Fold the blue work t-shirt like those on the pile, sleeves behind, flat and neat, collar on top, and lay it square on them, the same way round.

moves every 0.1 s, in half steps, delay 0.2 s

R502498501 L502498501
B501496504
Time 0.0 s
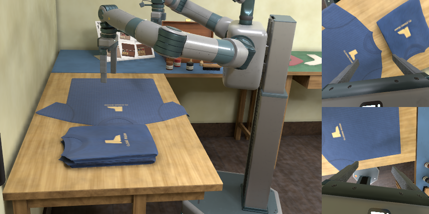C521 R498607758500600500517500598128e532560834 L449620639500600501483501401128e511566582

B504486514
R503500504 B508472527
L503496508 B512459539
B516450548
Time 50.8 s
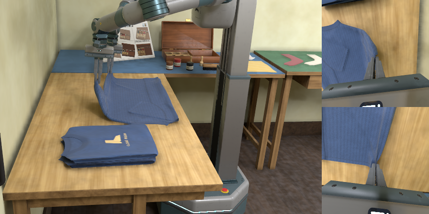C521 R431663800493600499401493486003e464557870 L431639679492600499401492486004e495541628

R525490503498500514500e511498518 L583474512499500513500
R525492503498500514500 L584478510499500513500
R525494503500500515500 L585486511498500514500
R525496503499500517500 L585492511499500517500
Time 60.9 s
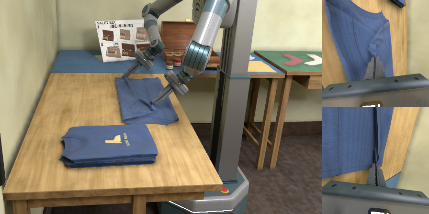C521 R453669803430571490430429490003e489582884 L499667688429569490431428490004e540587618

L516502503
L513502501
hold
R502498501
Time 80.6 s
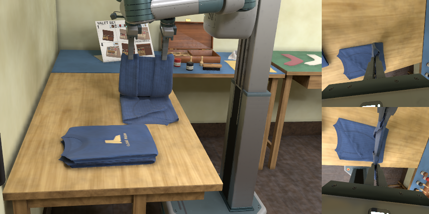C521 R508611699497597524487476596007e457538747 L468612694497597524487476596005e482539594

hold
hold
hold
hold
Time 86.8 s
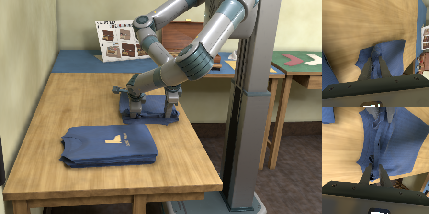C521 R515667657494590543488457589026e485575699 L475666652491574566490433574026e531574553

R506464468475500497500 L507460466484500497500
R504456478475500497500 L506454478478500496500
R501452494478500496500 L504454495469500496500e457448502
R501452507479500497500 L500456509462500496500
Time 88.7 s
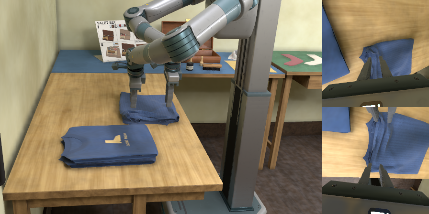C521 R515653654497598517486483598029e473567712 L475653648495593537487462592029e518561555

R501498507498500499500 L504500511497502501500
R500498513 L505500518493504501493
R500498524496500500500 L504502530488506501500
R497496534494500499500 L504504539486510502492
R494496546492500498500 L505508551479514501500
R493496552492500498503 L506510558475516502493
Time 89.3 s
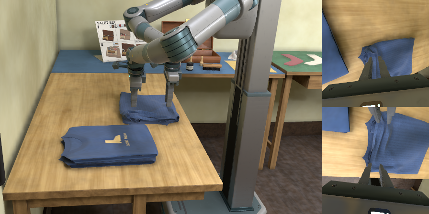C521 R515653655498599516486484598029e472568714 L475653650495594535489465593022e516562557

R494496561489500499500 L507514561472520503500
R494496565489500499500 L511518558471520502495
R494496570489500499500 L511522552472522503500
R494496570490500498500e480492586 L514524546475522502500
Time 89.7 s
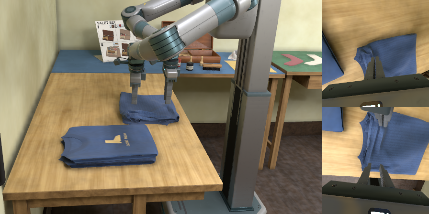C521 R514653663498599512486488598032e469568724 L476655659497597524497476597004e506563568

R494498570490500498500e481490588 L515530538478520501500
R492498569492500498500 L517536534482520501500
R491498571492500498500 L517540530483518499500
R493498572492500498503 L514540522486518498500
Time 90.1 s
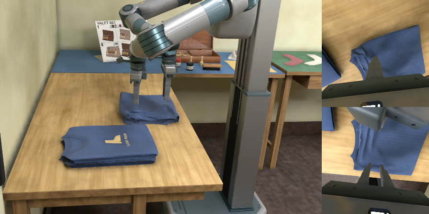C521 R512652674499600505486495599032e465567737 L478660666499600510509491599000e496565582

R493500572492500498500 L510538507489516499500
R494500570492500498500 L507536490494514499500
R494500570492500498500e501490598 L503528470497514501500
R493498567491500500500e503486598 L502518457500516500500
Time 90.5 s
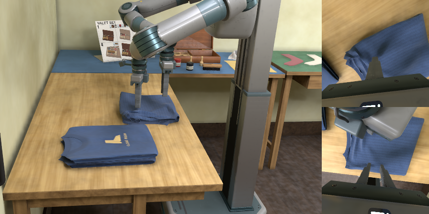C521 R511652685500600500486500599035e464566752 L480666670500600501519499598000e492569591

R493498567491500500500e506484596 L500510443500520500500
R493498567494500499503 L496504437500524500500
R494500565494500499500 L489500433500530500500
R493500563494500499500 L481498436500534500500
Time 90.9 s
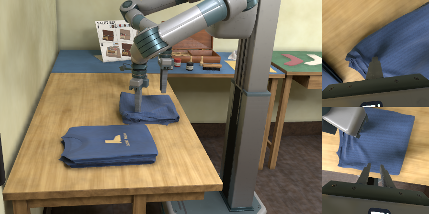C521 R509652696500600495486505599035e464565768 L480670664500600500528500596000e494569588

R495502562494500499500 L472498443500538500500
R495502557494500499500 L463498447500540500500
R496502556492500498500e525480584 L451498453499536502500
R495502553 L444498459500530500500
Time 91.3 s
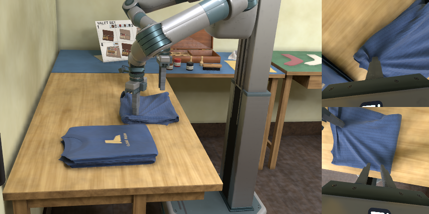C521 R508653706501600492486508599038e467563782 L477670654500600500545500589000e496564581

R493502552494500499500 L439494465500522500500
R494502550494500499500 L439490469500516500500
R496502547494500499500 L447476476499506502500e488470503
R497504540494500499500 L457460482499496502510
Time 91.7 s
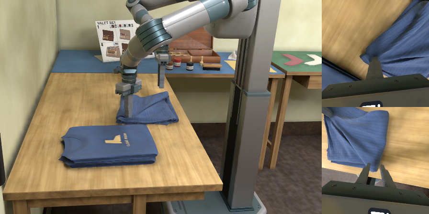C521 R507653715502599488486512598038e471561796 L469670647500600500560499580000e496560579

R498504532 L474448499499484502508
R499504526496500500500 L491444515500472500503
R500502520 L502444534500468500500
R500502515496500500500 L509450546500466500505
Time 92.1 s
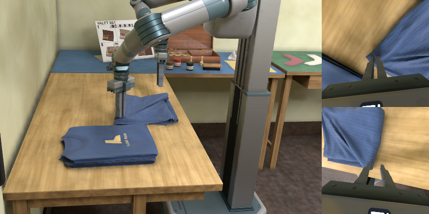C521 R506654722502599484486516598038e476558806 L461665644500600500560500580006e494555578

R499502511 L511454556500468500500
R500502509 L512462561500468500505
R501502507498500499500 L513470566500468500500
R501502507498500499500 L513478566498468499503
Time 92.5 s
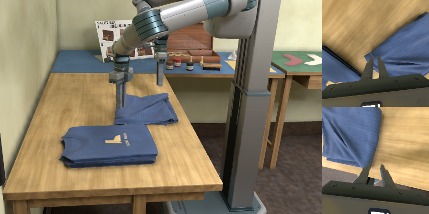C521 R505655725502598482486518597038e479557811 L461657650500600500545500589017e492552580

R501502507 L514484568497472501500
R502502505 L514488570496476500503
R502502505498500499500 L514492570496478500500
L514494570496478500504
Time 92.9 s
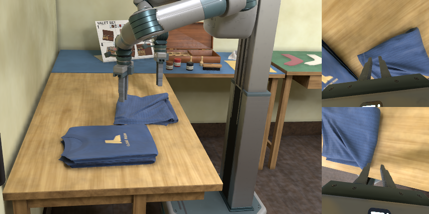C521 R505655726503598481486519597038e480557813 L463653661500600499528500596025e488553587

R502500505 L512496569496480500500
R501500503 L512496569496480500503
R501502503 L513496568496480500500
R502502501499500502500 L514496568495480502500
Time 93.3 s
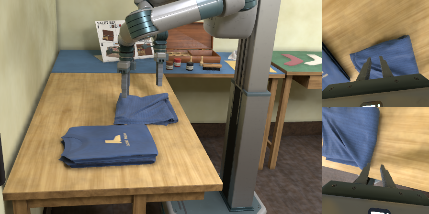C521 R505656727503598480486520597038e481557815 L465652672500600497516503599032e484555598

R502502501 L513496568495482502500e483510574
L512496569496482500505e484508576
R503500499498500499500 L511496562497484501500e488508569
R503500499 L510498555497486501500e492508560
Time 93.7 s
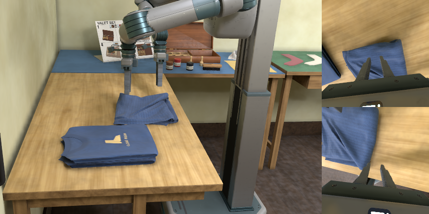C521 R505656728503598480486520597038e481557816 L466652684501600494506506600035e481557609

R503500499 L508498544497488501500
L507498532
L507498519
L505498509500498500500
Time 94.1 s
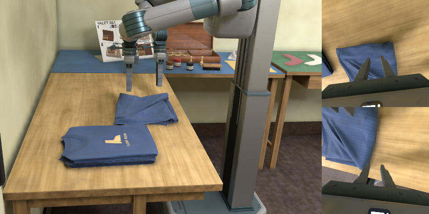C521 R505656728503598479486521597038e482557816 L468652693501600492497508600040e480558619

hold
hold
hold
hold
